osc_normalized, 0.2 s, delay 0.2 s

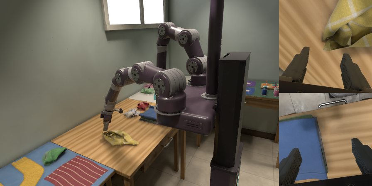R 333 -262 982, 0 1 -100, -2 100 1, 93. L 634 21 867, 37 -1 -93, -63 73 -26, 59. Base. Camera -238 831 1485, 54 -78 -32, -83 -55 -7

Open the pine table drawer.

[0.000, 0.000, 0.000, 0.000, 0.000, 0.000, -0.98, -0.072, 0.067, 0.090, 0.029, 0.053, -0.109, -0.26, 0.000, 0.000, 0.000]
